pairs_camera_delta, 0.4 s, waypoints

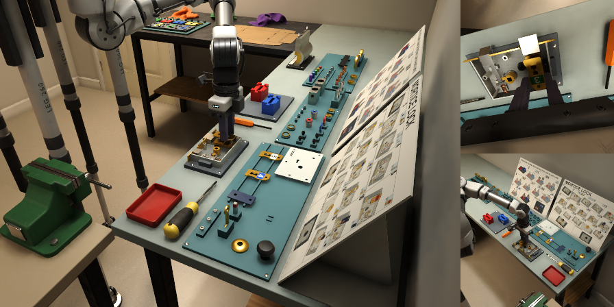R -8 -56 944, 2 83 56, 44 -51 74, 27. Camera 529, -2 -83 -56

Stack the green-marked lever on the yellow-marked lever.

position x=+0 y=+11 z=+7 rotation rx=+0.0 ry=+0.0 rz=-0.1 grip=-27
